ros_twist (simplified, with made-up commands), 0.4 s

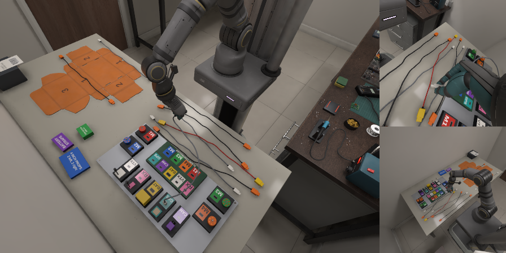R 413 29 109, -19 -27 -94, 2 96 -28, 0, tips 10 27 105, 14 43 105, 6 37 54. Base. Camera 747 357 696, -45 -36 -82, -67 74 5

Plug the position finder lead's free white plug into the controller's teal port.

twist: {linear: {x: -0.038, y: -0.038, z: -0.056}, angular: {x: 0.14, y: 0.78, z: 0.67}}
gripper: {position: 0.000}
thumb: {thumb_x: 0.000, thumb_y: 0.000, thumb_z: 0.000}
index: {index_x: 0.000, index_y: 0.002, index_z: 0.002}
middle: {middle_x: 0.000, middle_y: 0.000, middle_z: 0.002}
cmd_vel: {linear: {x: 0.000, y: 0.000}, angular: {z: 0.000}}
